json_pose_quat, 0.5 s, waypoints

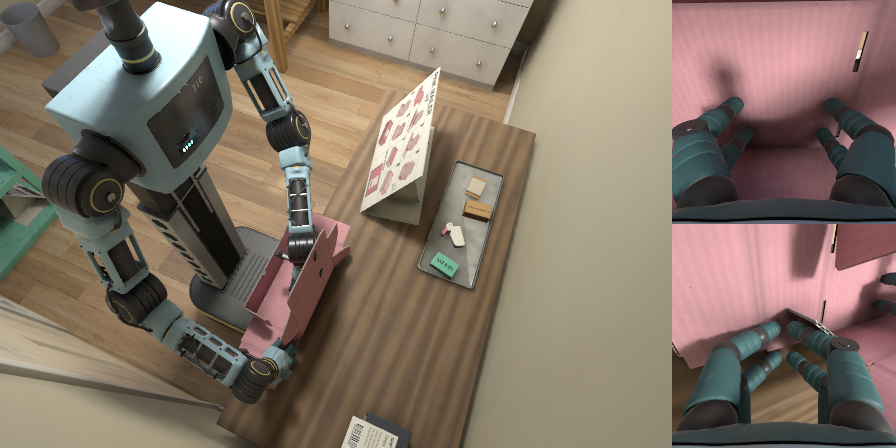R 419 -293 25, 2 43 -90, 0 90 43, 5, tips 18 -11 131, 19 11 131, -19 10 131, -19 -10 131. L 381 -74 16, 1 0 -100, 1 100 0, 79, tips 18 47 131, 19 -48 131, -19 -44 131, -19 45 131. Base. Camera 609 -398 1113, -19 43 -89, 91 41 0
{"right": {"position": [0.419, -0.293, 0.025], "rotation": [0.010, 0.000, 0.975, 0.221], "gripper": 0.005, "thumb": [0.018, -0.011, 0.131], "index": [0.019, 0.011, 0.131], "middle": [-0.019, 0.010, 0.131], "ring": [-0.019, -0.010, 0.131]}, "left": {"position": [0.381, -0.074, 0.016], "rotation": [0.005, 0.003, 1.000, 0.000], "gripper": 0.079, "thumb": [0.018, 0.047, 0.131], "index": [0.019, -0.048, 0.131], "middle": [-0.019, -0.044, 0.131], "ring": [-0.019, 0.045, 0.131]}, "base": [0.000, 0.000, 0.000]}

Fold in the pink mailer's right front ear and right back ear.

{"right": {"position": [0.375, -0.236, 0.023], "rotation": [0.040, 0.003, 0.981, 0.192], "gripper": 0.006, "thumb": [0.019, -0.011, 0.131], "index": [0.019, 0.011, 0.132]}, "left": {"position": [0.379, -0.071, 0.004], "rotation": [0.000, 0.001, 1.000, 0.000], "gripper": 0.064, "thumb": [0.018, 0.045, 0.131], "index": [0.019, -0.045, 0.131], "middle": [-0.019, -0.045, 0.131], "ring": [-0.019, 0.045, 0.132]}}
